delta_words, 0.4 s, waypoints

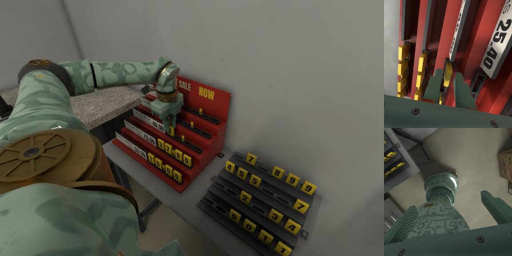R 286 124 -79, 0 100 0, 56 0 -83, 110. L -81 426 548, 0 100 1, 63 -1 78, 22. Base. Head 56 38. Camera 551, 0 62 78, 100 0 0

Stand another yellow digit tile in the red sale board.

R right 0 L right 18 up 49 near 18 tipaway 0 B500500500 E500500
